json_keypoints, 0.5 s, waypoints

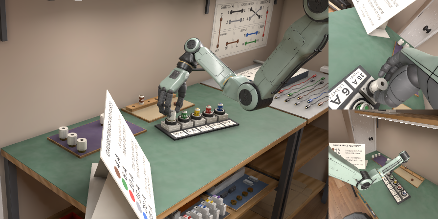R 587 -77 86, 0 0 -100, 23 97 0, 36, tips 20 28 149, 31 83 150, 8 83 150, -13 48 79. Base. Camera -130 1282 723, 45 -81 -38, -86 -51 8
{"arm": {"points": [587.0, -76.6, 206.0, 580.5, -103.8, 86.0, 593.6, -49.5, 86.0], "thumb": [19.7, 28.3, 148.7], "index": [30.7, 83.2, 149.8], "middle": [8.3, 83.3, 149.8], "ring": [-13.3, 48.0, 79.2]}, "base": [0.0, 0.0, 0.000]}

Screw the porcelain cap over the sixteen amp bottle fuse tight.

{"arm": {"points": [586.8, -76.1, 206.7, 581.0, -98.4, 86.8, 591.8, -53.9, 86.7], "thumb": [19.7, 33.3, 148.7], "index": [30.7, 78.2, 149.8], "middle": [8.3, 78.3, 149.8], "ring": [-13.3, 48.0, 79.3]}}
